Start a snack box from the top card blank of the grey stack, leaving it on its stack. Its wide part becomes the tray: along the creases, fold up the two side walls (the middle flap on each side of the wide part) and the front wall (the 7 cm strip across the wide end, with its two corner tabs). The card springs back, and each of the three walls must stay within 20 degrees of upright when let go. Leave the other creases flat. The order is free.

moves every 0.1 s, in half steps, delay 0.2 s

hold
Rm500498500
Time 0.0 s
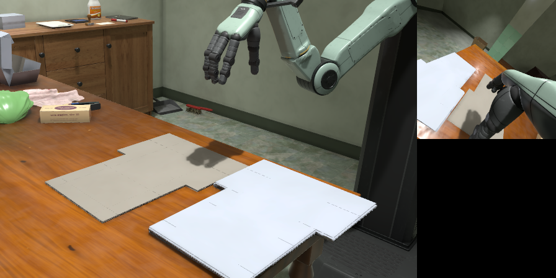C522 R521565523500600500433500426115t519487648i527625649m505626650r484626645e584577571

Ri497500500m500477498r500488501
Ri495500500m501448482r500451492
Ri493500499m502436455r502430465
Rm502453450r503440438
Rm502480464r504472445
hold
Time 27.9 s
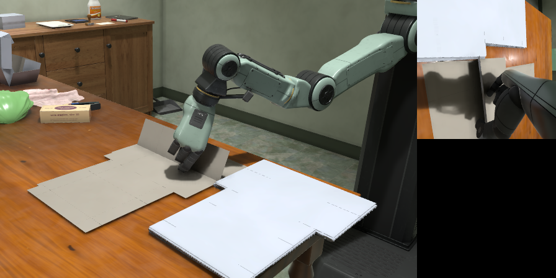C522 R490618515469575558479554419041t519514642i520596643m508552589r487548580e577582553

Ri500506501
R498504498502498500500
R493502492509490504500
R490502488517484508500
R489502485514480509500
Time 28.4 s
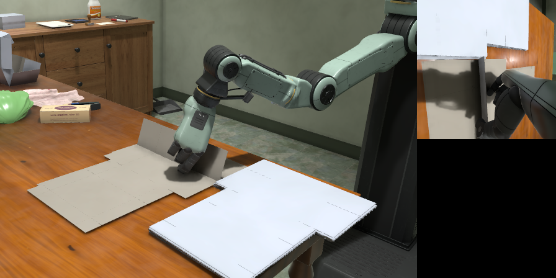C522 R490617514466574558481555419041t519515642i520597643m508552589r487548580e577582552

R489504485510482508500
R485504483505488505500
R482504480
R482506480496500501500
R482506480491500502500
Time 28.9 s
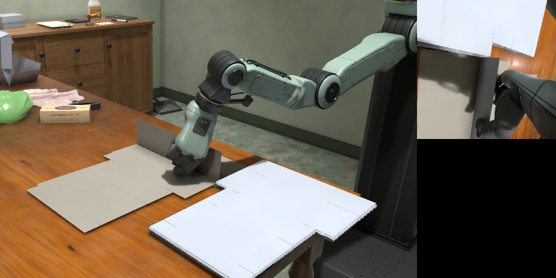C522 R486616510452565559489563423041t519515642i520598643m508552589r487548580e578579549

R482506480487500503500i499506500
R481508482485500503500
R483508482484500501500
R485508485482500500500i500504500
R486508487481502502500
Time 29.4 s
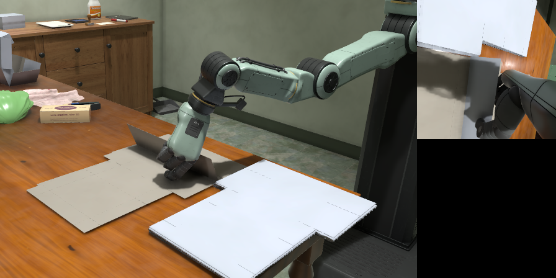C522 R481617504451569553488555417041t519515642i519598643m508552589r487548580e576572549

R486508489482502500500
R488506489484500499500
R491506492488500499500i500503500
R495506497492502500500
hold
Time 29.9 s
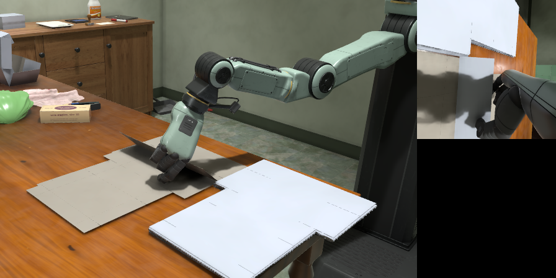C522 R478619500451577541488541410041t519515642i519599643m508552589r487548580e575575551

Ri501503501
hold
hold
R498504500498500500500
R498502500496500501500i500502501
R501492504
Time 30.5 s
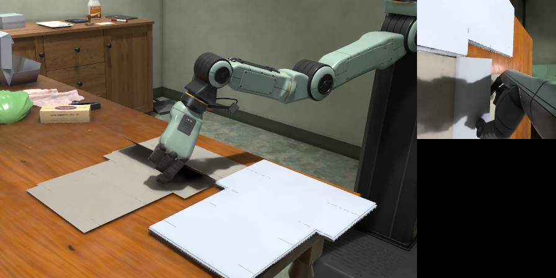C522 R477619499451578539487538409041t519515642i520598643m508552589r487548580e575576552

R508480510
R515472517i500499500
R520470523i500498499
R523472525
R523474525
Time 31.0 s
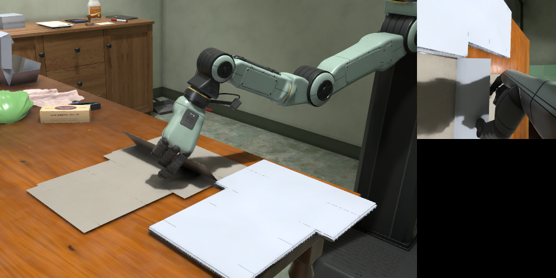C522 R479615501450578538487537408042t519515642i520600644m508552589r487548580e575581553

R521472525
R516472520
R508482510
hold
hold
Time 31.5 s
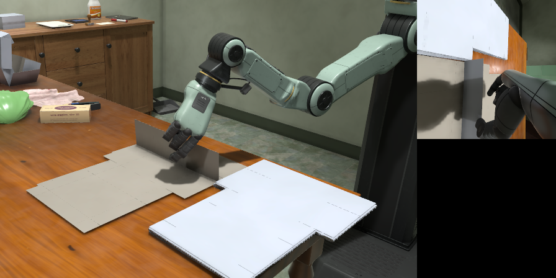C522 R485608508450578538487536408041t519515642i520598643m508552589r487548580e577588556

hold
hold
R496482499492514498500
R492468498482528496500
R490464500478532495500
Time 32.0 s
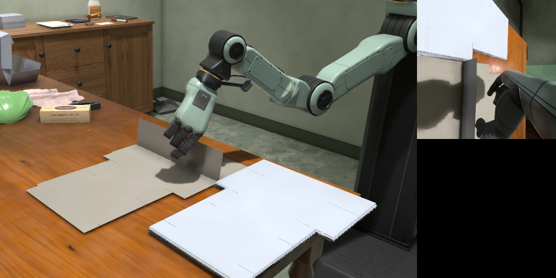C522 R485606508452579538486536408041t519515642i520598643m508552589r487548580e577586556

R490470500480530496500
R492478498480530498500
R495486497480532498500
R494490489480532498500
R494492480480530498500
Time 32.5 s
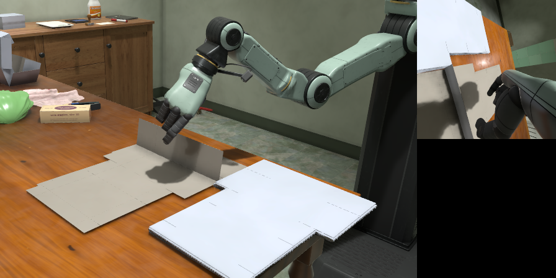C522 R484599507464587535462521410041t519515642i520598643m508552589r487548580e575583556

R498494473480530498500
R499494467480530498500
R500494463480530498500
R500496463480530498500
R500500463480532496500
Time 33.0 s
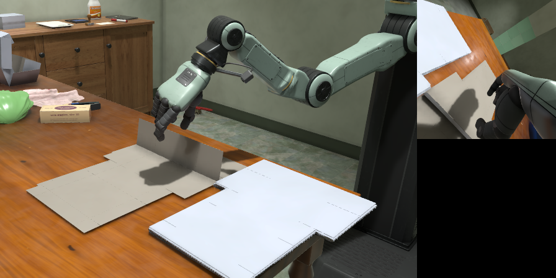C522 R483597501477594526436506423041t519515642i520598643m508552589r487548580e575581554

R500506463480532498500
R502510462480530498500
R504516462480530498500
R503518466478530497500
R504522470480530498500
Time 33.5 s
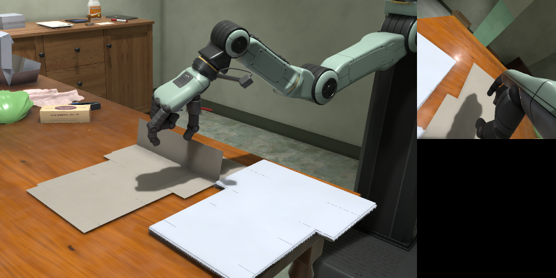C522 R483598490487598513416496446041t519515642i520598643m508552589r487548580e577577549

R506524473480532498500
R508528473480532498500
R507532477480530498500
R506532483480530498500
R506532489480530498500
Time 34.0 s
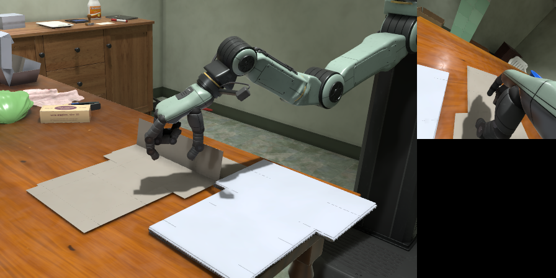C522 R485606480491600495403491479041t519515642i520598643m508552589r487548580e581580545

R506530493480532498500
R505530497480532496500
R506532499480530496500
R505532503480530498500
R505532505482528498500
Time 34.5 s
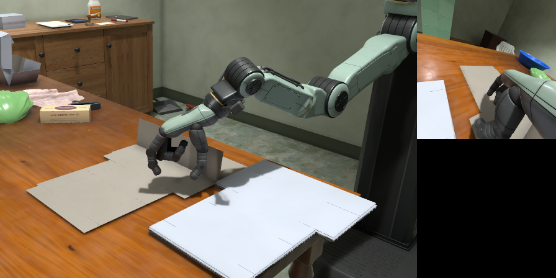C522 R486614477491597478401493511041t519515642i520598643m508552589r487548580e585587545

R503518505488518498500
hold
hold
hold
R498508500
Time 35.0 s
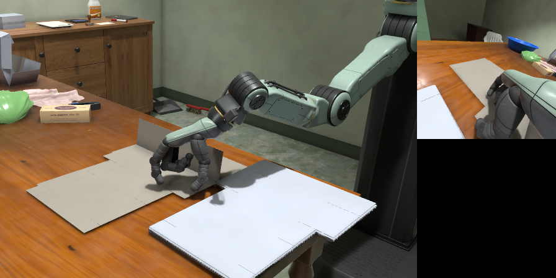C522 R487619477488594469404497528041t519515642i520598643m508552589r487548580e587591546

R496516499502500502500
R496516501
R500510500
R498504502
R497502503
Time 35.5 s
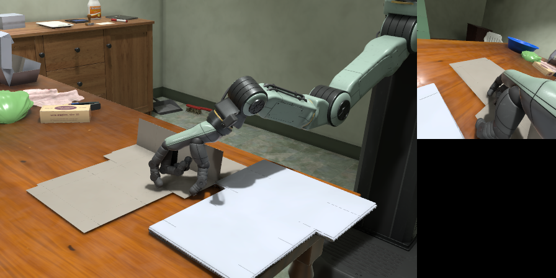C522 R487622477487595470404496528041t519515642i520598643m508552589r487548580e587592546

hold
hold
hold
R497500503
R493498505
R492498507
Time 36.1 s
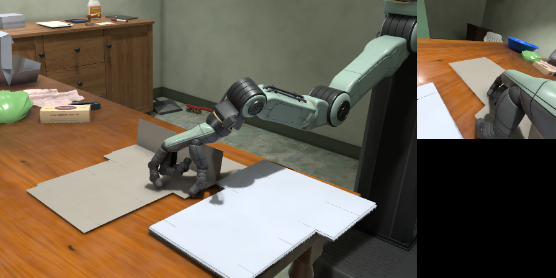C522 R486623478487594470404495528041t519515642i520598643m508552589r487548580e587592546

R494500507
R495502505498500498500
R495502503497500495500
R495500503494500491500
R495496505488500487500
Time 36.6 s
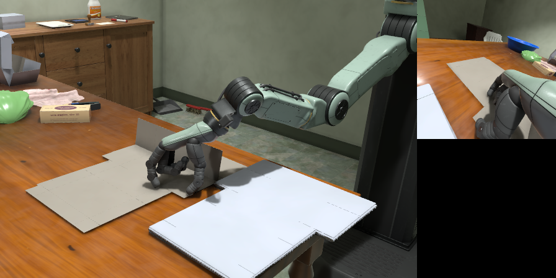C522 R484623480488594469404497528041t519515642i520598643m508552589r487548580e585591547

R494496507487500485500
R494496507487500485500t501500499i500499500
R495496505485500485500
R492494507483500482500
R492494507480498479500
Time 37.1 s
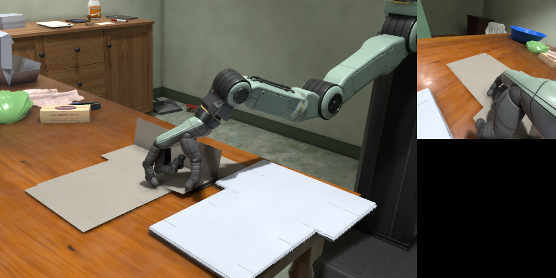C522 R484621480500591459405512527041t520515642i520598643m508552589r487548580e580587551

R492496507478498479500i499500501
R490494508474498478500t499500500
R490496508472496478500
R492498507475498482500i500502500
R495500505480498488500
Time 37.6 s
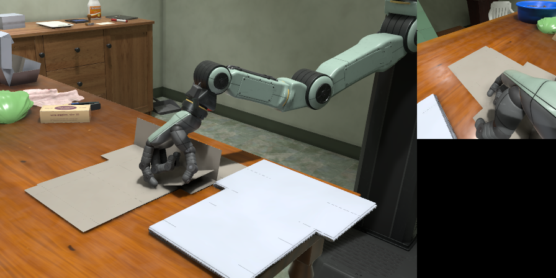C522 R482619481515581443408533522041t520514641i519596643m508552589r487548580e574582556

R495500503484498488500
R495500503484498488500
R492500507477498485500i500502500
R490498508473500482500
R492500507482500488500t500501501
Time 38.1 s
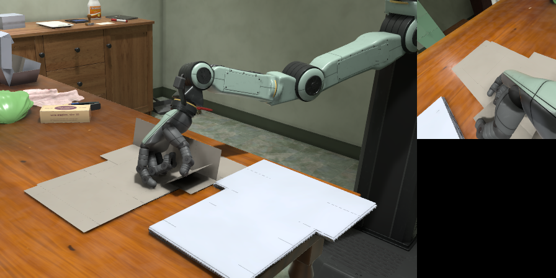C522 R481618482527566429413548512041t520514641i520597643m508552589r487548580e570579562

R498500502i499502500
Ri499503500
hold
hold
R502502498514500509500
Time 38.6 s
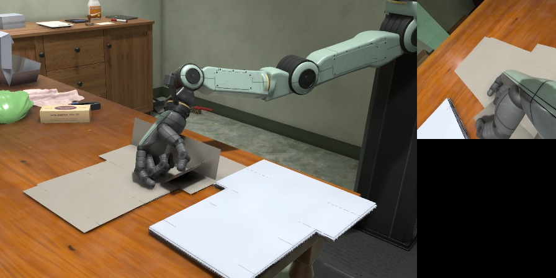C522 R480617483532553422418557505041t519515642i519597643m508552589r487548580e567576565

R507502495527498516500t500500499i500502500
R510502492528500520500
R510504490528502524500
R513502486526500524500i500499500
R516500483524502521500
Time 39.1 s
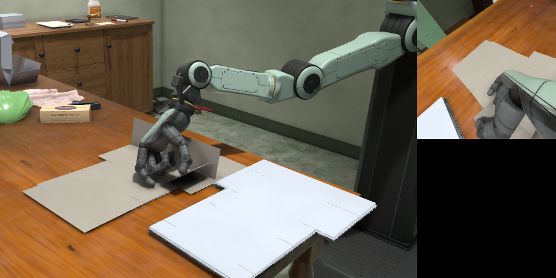C522 R481618482524570433411544514042t520515641i519599643m508552589r487548580e572582560

R518500483525508518500
R519500486528512514500i500499500
R517498487526514512500
R517498489524516511500
R513502495517522516500
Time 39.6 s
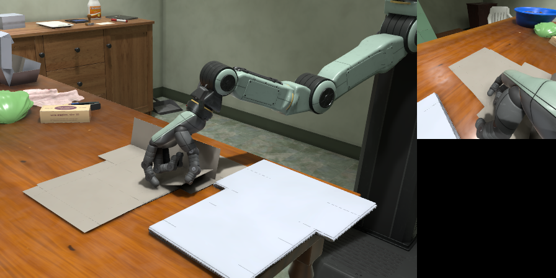C522 R485619479506587452407523529041t520515641i519598643m508552589r487548580e579585550

R510508500510526521500
R505512503508528520500
R503510503506526520500
R502506502505516513500
hold
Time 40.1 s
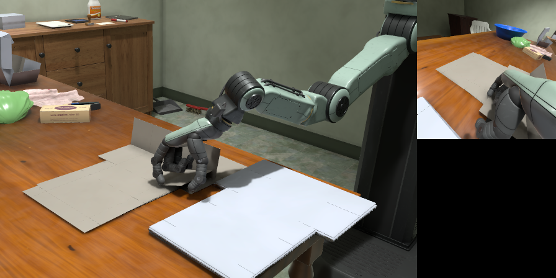C522 R486621480482592464414503551041t520515641i519597643m508552589r487548580e587590544

hold
R500498500
hold
hold
R498504508501510504500
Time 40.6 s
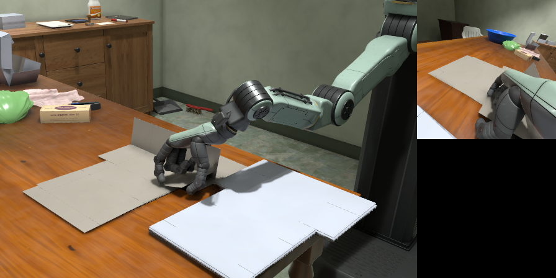C522 R486621480477591467416499555041t520515641i519597643m508552589r487548580e588590543

R497508514505520507500
R495508515502518502500
R491502514495512495500
R486500516487506485500
R485494513480502479500
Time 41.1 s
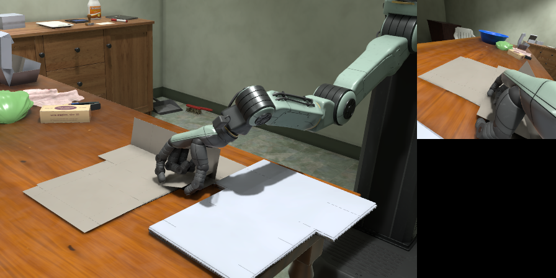C522 R485623483472591470423497564041t520515641i519597643m508552589r487548580e588588542

R485494513476500477500
R487494514474500476500
R487492514472502478500i500503501
R485494515472502480500
R482494517472502480500i500504501
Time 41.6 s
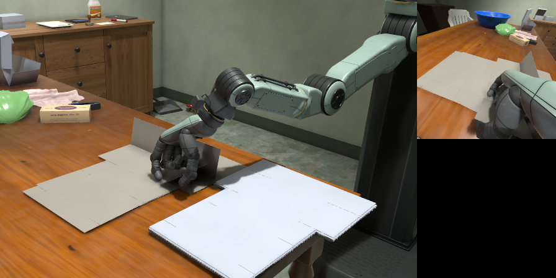C522 R482620486488587452427525564040t519515641i520595643m508552589r487548580e580583549

R482494519474502480500
R479496520475500482500
R477498520479500485500i499503500
R475500519484500490500t500500501
R478500518487498493500i499504500
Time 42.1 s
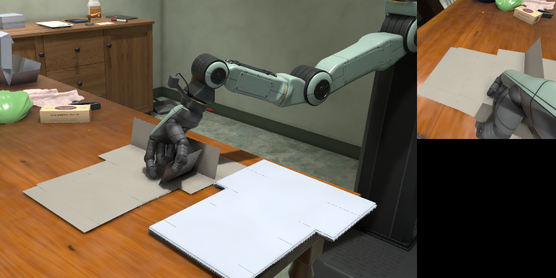C522 R478618489501573432435552555041t520515641i520597643m508552589r487548580e572578558

R487500512491498496500
hold
hold
Rt500500499
R498502502
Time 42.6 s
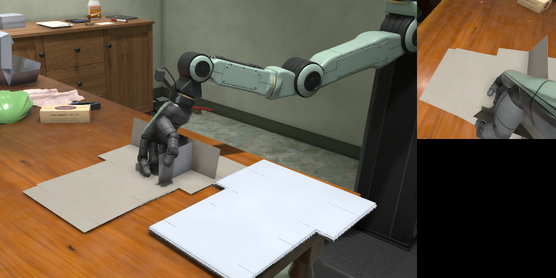C522 R474617492505567426437559550041t520515642i519597643m508552589r487548580e569576561

R490502508497502497500
R482502517495502495500
R477502520498500498500
R477504520503500503500
R480504518507500508500
